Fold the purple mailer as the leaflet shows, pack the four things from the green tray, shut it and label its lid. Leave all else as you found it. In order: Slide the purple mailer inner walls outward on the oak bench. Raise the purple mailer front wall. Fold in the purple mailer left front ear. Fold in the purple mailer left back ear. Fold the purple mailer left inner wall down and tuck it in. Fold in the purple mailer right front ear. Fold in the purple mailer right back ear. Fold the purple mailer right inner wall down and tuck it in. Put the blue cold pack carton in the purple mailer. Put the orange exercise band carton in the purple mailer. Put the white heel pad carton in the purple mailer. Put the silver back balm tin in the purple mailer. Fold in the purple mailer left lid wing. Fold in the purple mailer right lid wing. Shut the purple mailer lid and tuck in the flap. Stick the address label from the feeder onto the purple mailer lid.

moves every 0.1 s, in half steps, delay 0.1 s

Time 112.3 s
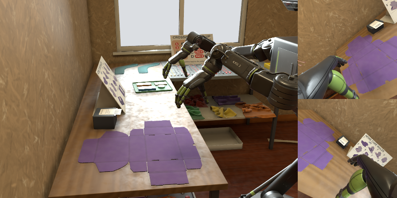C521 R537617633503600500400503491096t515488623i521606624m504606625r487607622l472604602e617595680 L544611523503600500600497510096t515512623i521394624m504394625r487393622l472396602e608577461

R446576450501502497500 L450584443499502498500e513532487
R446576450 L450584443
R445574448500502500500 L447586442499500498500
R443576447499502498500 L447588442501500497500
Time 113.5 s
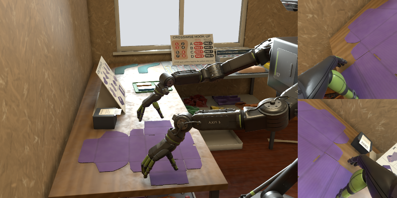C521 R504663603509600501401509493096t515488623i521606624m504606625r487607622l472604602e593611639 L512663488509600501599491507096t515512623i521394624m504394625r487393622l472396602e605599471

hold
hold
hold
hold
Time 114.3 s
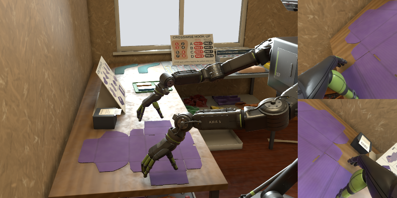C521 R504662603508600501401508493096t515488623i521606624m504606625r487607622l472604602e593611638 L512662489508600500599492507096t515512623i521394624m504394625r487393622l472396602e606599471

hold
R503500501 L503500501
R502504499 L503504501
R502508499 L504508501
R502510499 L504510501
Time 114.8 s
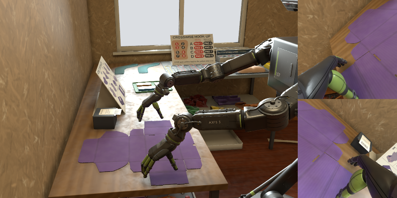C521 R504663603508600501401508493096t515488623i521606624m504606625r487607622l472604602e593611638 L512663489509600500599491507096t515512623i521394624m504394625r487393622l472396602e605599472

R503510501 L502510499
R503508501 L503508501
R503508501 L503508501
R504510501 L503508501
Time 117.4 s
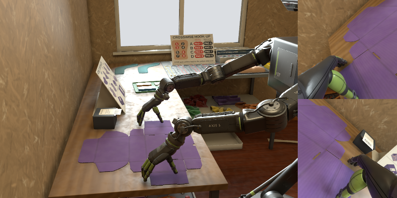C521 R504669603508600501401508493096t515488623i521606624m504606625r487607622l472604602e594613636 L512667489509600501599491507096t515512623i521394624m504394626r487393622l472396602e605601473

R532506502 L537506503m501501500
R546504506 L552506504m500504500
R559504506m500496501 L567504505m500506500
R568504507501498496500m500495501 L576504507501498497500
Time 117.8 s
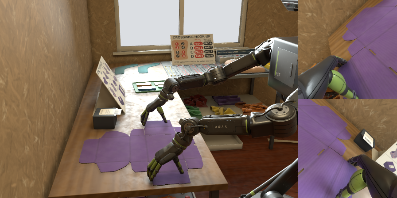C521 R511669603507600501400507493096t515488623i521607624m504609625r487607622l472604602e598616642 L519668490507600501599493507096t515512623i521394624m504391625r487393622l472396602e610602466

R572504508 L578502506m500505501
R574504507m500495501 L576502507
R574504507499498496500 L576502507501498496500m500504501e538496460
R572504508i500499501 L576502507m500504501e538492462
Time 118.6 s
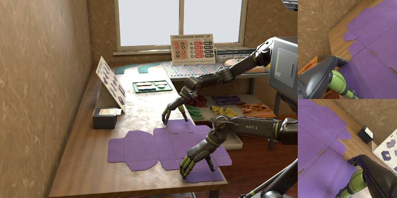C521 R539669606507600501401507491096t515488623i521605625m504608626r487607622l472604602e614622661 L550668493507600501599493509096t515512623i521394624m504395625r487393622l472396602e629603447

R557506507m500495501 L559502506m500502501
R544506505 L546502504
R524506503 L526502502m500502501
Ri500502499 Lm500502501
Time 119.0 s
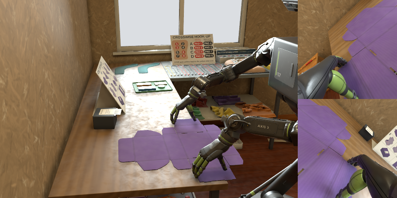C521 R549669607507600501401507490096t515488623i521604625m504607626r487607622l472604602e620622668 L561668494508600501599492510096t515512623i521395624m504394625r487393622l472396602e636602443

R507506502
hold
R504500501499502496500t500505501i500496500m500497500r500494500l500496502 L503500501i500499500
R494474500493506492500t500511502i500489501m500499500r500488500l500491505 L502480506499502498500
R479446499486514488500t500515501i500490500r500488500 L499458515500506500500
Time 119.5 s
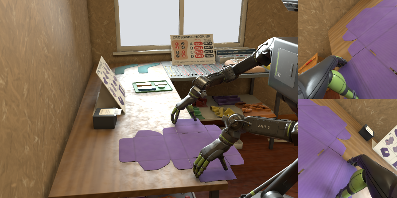C521 R550669607508600500401508491096t515489623i521602625m504606626r488605622l472603603e621622668 L561668494508600501599492510096t515512623i521394624m504394626r487393622l472396602e636602442

R463444497475526483500t500512500i500493499r500488500l501494503 L497458535501512502500i500501500m500500499e481484506
R455460498468536479500t500510500i500493499m500501500r500488500l501491503 L499476555501518502500m500498499
R451470497463542476500t500510500i500489500r500489500l501490502 L502490571501522502500
R449474498461542477500t500506500r500495500l500492501 L503496575501524504500
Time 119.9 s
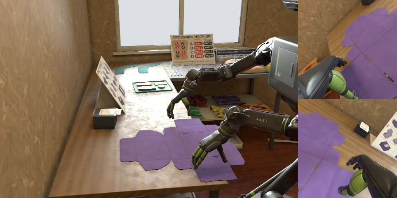C521 R543659606518597482402520506077t515505625i521590626m504606626r488588622l473593608e615620665 L561661500507600500600493501096t515512623i521395624m504395625r487393622l472396602e633600444

R451474497461542477500t500504500r500497500l500495500 L504498577501526504500
R453474497461542477500i500499500m500499500r500506500l500504500 L506500576501526504500
R452476495461544477500t501515498i500493499m500494500l500506500 L505498574501526504500
R452478495461544477500t500501500i500499500m500490500r500497500l500497500 L505498574501526504500e468510531
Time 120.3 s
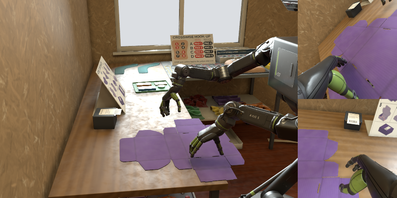C521 R532654604524582449413542526066t515512625i521581626m504606626r488584622l473586609e609620658 L561661517505600499598495483096t515512623i521395624m504394625r487393622l472396602e627604449

R454476494461542477500m500489500r500495500l500495500 L503498575501526504500e465506535
R456478495461542477500m500489499r500495500l500496500 L503498575501524504500e468508536
R456478495461542477500m500489500r500498500l500499500 L504500570501524504500e471510535
R456478493463544476500m500488500l500499500 L504502564503522503500e475510533
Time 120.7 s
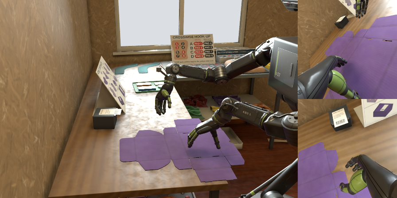C521 R521648602516559421433566535057t515514625i521580626m504593625r488582622l473584609e603619651 L561661533502600499593498464096t515512623i521395624m504394625r487393622l472396602e619605456

R455476492463544476500t501512498i500494499m500499500 L503508547503516503500e483512526
R456476489461542477500t502526495i500487498m500498499 L502516527501510502500e491510518
R458478488461542477500t500497500i500502500m500496500 L503524510
R461480490466540480500 L505524503501500502500
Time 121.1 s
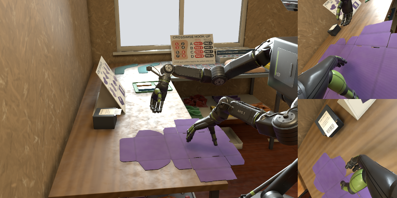C521 R510643599497532405459586531039t516525623i521573625m504586625r488581622l473583609e599617644 L562663543500600500588500453096t515512623i521395624m504394625r487393622l472396602e616608462

R477502493479526488500 L506520500500500513500
R494524494 L508510499499500523500
R504536494 L510502499497500530500
R505536496500500500500 L511496501496500533500
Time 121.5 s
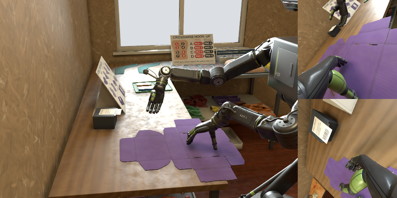C521 R504643598481517403473594522051t515514624i521580625m504580625r488581622l473583609e597617640 L562668544492600499588507452096t515512623i521395624m504394625r487393622l472396602e618612462

R503536497 L511496501496500533500
R503534489 L510498499497500530500
R507520456 L508500498500500519500
R510506421 L503500497501500508500
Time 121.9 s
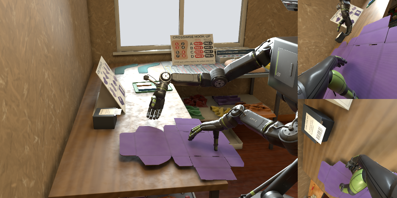C521 R504651596481517403473594522052t515513624i521580625m504580625r488581622l473583609e598619638 L563666544469595497584525452096t514513623i521395624m504394625r487393622l472396602e624618461

R512498401 L501500497
R511498406 Lt501498501
R508498441
hold
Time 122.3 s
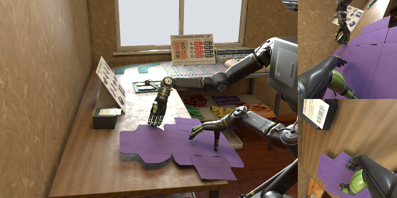C521 R506652578481517403473594522052t515513624i521580625m504580625r488581622l473583609e599623631 L563666544466594497583528452096t515513623i521395624m504394625r487393622l472396602e625619461

Lt501499501
R503498501
L499504498500500500500
L497506497503500489500t502498501e486486502
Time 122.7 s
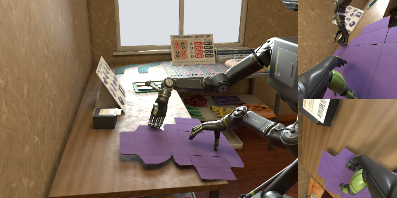C521 R507652576480517403474594522052t515513624i521580625m504580625r488581622l473583609e599623629 L563666544466594497583528452096t514513623i521395624m504394625r487393622l472396602e625619461

L492508496503498476500
L491510497503498470500t502498501
L491512499503500470500
L493518498503500472500
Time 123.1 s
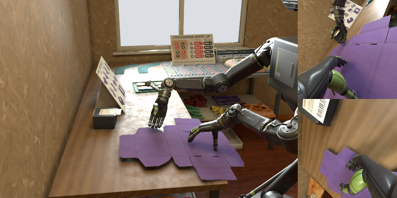C521 R506652575481517403474594522052t515513624i521580625m504580625r488581622l473583609e599623629 L562667544481598498587516453096t515512623i521395624m504394625r487393622l472396602e620614462

R506492500501498504500 L496520499504500473500
R519474500505488522500e517514526 L499518498503500482500
R535454499509476541500 Lt501496501
R549450501508472550500
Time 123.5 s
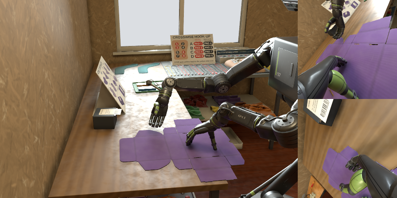C521 R508650575483518403466591523052t515513624i521580625m504580625r488581622l473583609e600625632 L561669544498600500588502453096t516513623i521395624m504395624r487393622l472396602e617611463

R553452502507470553500 L504516499498500494500m500499501
R558460504505470553500
R561464507503470554500 Lm501499502
R566472510500470552500 Lm501498502
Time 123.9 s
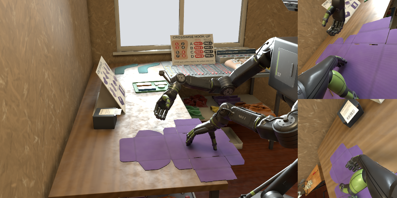C521 R520640576497519402431570516052t515513624i521580625m504580625r488581622l473583609e610632641 L561669544498600501588502453096t516513623i521395624m504394624r487393622l472396602e617611463

R569480511500470552500
R567490512497472549500 Lt500496501
R554496512497476541500
R511498503499494509500 Lm501497501
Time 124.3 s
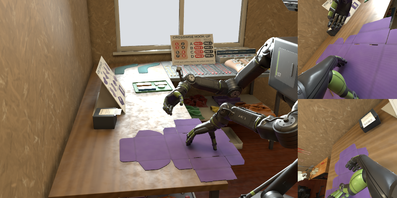C521 R535636578510520403408538499052t515513624i521580625m504580625r488581622l473583609e623638649 L561669544497600501588503453096t516512623i521395624m504395625r487393622l472396602e617611463

R464500493500514475500
R437506489500524456500 Lm501497501
R431516489500528449500
R432522491500530448500 Lt500496500
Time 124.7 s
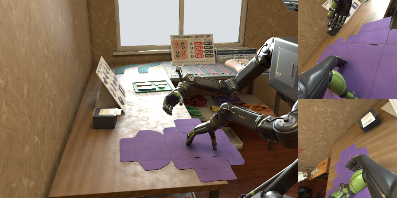C521 R531636577507519402412547503052t515513624i521580625m504580625r488581622l473583609e619636647 L561669544497600501588503453096t515512623i521395624m504395625r487393622l472396602e617611463

R434528492497530446500 Lm501496501
R439536495495530447500
R446538497496528451500
R468526498498516469500 Lm501495500
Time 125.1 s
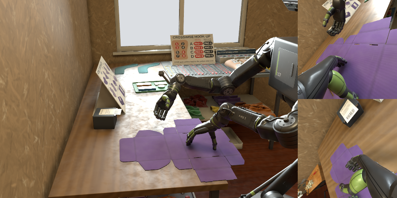C521 R516642576493517402439577518052t515513624i521580625m504580625r488581622l473583609e607630639 L561669544497600501588503453096t515510623i521395624m504395626r487393622l472396602e617611463

hold
R499500503499502498500
hold
hold
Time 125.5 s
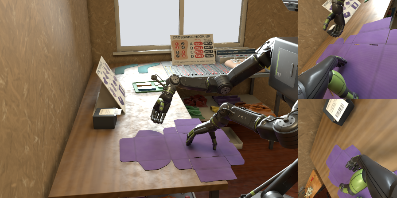C521 R512646575488518402452585521052t515513624i521580625m504580625r488581622l473583609e603627635 L561669544497600501588503453096t516510622i521395624m504395626r487393622l472396602e617611463

Lm501494500
hold
L504514494
L508488474498502494500
L510462446498504494500e515458455
R504496501 L507458418499508496500t499503501m500501500e531446435
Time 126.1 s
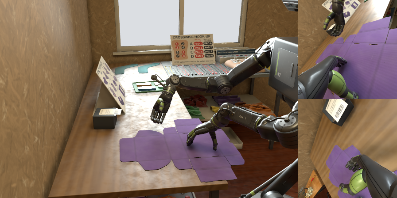C521 R512646575488518402452585521052t515513624i521580625m504580625r488581622l473583609e604627635 L562668542499600501588501452096t516508623i521395624m505390626r487393622l472396602e618610461

L510478396499510498500t500504500m499504499e550452429
L510494387500512500500m499504500e560458432
L507496386500512500500e560458440
L505496387499512498500t500501500m500501500e559460449
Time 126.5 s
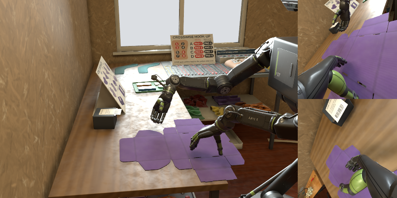C521 R512646575488518402452585521052t515513624i521580625m504580625r488581622l473583609e604628636 L564663521500600500584501446096t515511623i521394624m504393625r487393622l472396602e628600447

R503498501 L506498389500512500500e556464459
L506504401500510500500e546468468
L505508418498508501500e534482481
R503498501 L503520453
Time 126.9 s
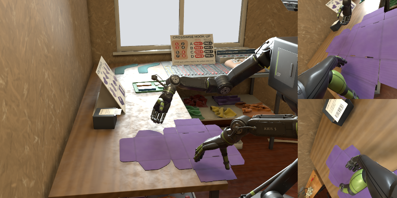C521 R512646575488518402452585521052t515513624i521580625m504580625r488581622l473583609e604628636 L565663498500600501580501440096t515513623i521394624m504394625r487393622l472396602e640592437

L503532484
R503500501 L503534501
R507496502501498504500 L501528504
R524480503503490522500 L504520501
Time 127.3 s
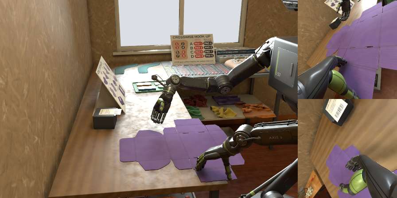C521 R512646575488518402452585521052t515513624i521580625m504580625r488581622l473583609e604628636 L565668492499600500579501438096t515512623i521394624m505395625r487393622l472396602e642593437

R544466505505478541500 Lm499498501
R554464505505472549500
R559466506504472549500 L504518501m499497501
R563474507502472550500
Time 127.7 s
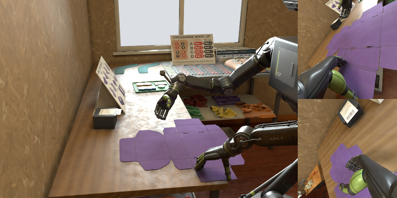C521 R521640576497519402430570516052t515513624i521580625m504580625r488581622l473583609e611632642 L564669492497600501578503438096t515513623i521394624m505395624r487393622l472396602e642593437

R566480510500472551500 Lt500498501m499496502
R567488512497472549500
R567496512497472549500 Lm499495502
R571504511498476551500 Lt500498501m498494501
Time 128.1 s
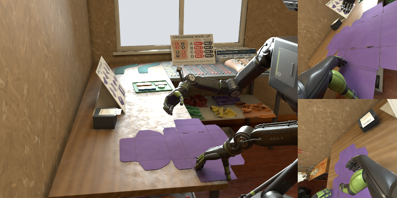C521 R535636578509520402408539500052t515513624i521580625m504580625r488581622l473583609e623638649 L564669492497600501578503438096t515513623i521394624m505396625r487393622l472396602e642593437

R575508511500480552500
R581518509503484554500 Lm498493500
R581528509503486556500
R578540508503486556500
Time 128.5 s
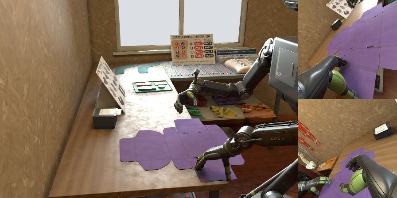C521 R552637581515525404401501485052t515513624i521580625m504580625r488581622l473583609e639643652 L565668492496600501578504438096t515513623i521394624m504396626r487393622l472396602e642593437

R572550508503486554500 Lm499492499
R561554507504484551500 Lt501498501
R551554507504486545500
R536548507504488537500
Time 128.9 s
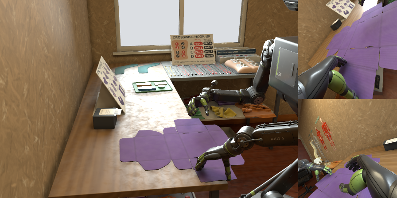C521 R568647583512533406410463476052t515513624i521580625m504580625r488581622l473583609e656649647 L565669492496600501578504438096t515512623i521394624m504394625r487393622l472396602e642593437

R525538505503490528500
R511522503503494516500 Lm499495500
R497502499502498499500
R465464495498508469500 Lm499496500
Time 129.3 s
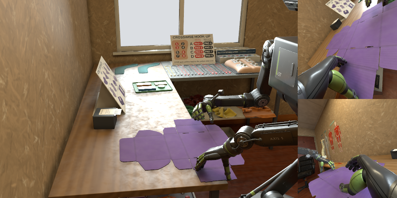C521 R574655584510537408422445470052t515513624i521580625m504580625r488581622l473583609e660650643 L565669492497600501578503438096t515512623i521394624m504392625r487393622l472396602e642593437

R434430490494516443500 Lm499497500
R412424489494520430500
R400434489495520426500 Lm499499501
R389450488494520424500
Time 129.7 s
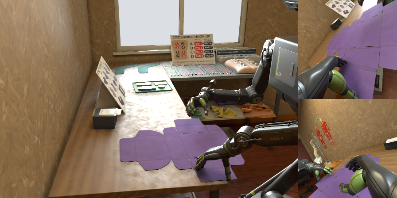C521 R563644582514531406406475478052t515513624i521580625m504580625r488581622l473583609e650647650 L565669492497600501578503438096t515513623i521394624m504391625r487393622l472396602e642593437

R387468489497524425500 Lm500499501
R391484494499530427500 Lm500499501
R396498504500534429500 Lt501497501m500500501
R406508529500534435500
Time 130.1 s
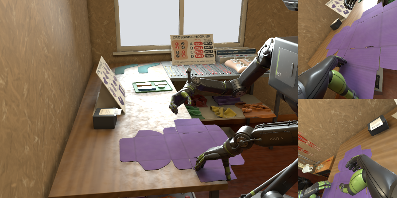C521 R540636580512521403404529494052t515513624i521580625m504580625r488581622l473583609e627638653 L564669492497600501578503438096t515513623i521394624m504392625r487393622l472396602e642593437

R417514556500532443500
R435514584502524460500 L506518500
R455510595502516474500 Lm499501501
R477506564500508487500 Lt500496501
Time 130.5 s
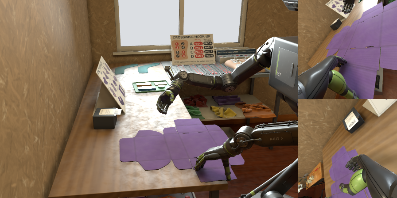C521 R522639590499518402425565513052t515513624i521580625m504580625r488581622l473583609e614629652 L564669492497600501578503438096t515513623i521394624m504392625r487393622l472396602e642593437

R493502523
Lm499501501
hold
Lm500502501
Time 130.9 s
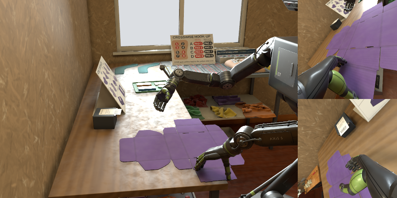C521 R519639599497519402429569515052t515513624i521580625m504580625r488581622l473583609e613627654 L564669492497600501578503438096t515513623i521394624m504392625r487393622l472396602e642593437

Lt501495501
R502498499t500497500i500504500m500504500r500503500l500504500 Lt501490502i500504501m500506501r500504500l500502501
R511500501513488513500t500490500i500511500m500511500r500510500l500508499 L504500501498502492500t500481502i500517501m500514501r500512500l500509505
R524504503528472529500r500510500 L505480503498504492500i500516501r500512500
R535504503537464536500 L501472515499508496500t500497501i500513500m500514501r500512500l501507503
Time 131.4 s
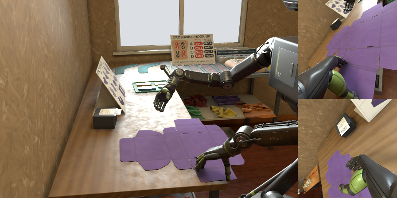C521 R519640599499522402426566515060t515510624i521585626m504585625r488585622l472587609e613627654 L565668492498600501578502438095t515507624i521402625m504394625r488399622l472399604e642593437

R539502504540462538500i500501500 L497470528500514500500t500507500i500506500m500512500r500512500l501511503
R539502504538460540500 L497482543500522500500i500506500m500512500r500512500l500512502
R539504504538460540500 L495490550500526500500i500506500m500511500r500505500l499504500
R539504502538462538500 L494496552500528500500m500505500r500504500
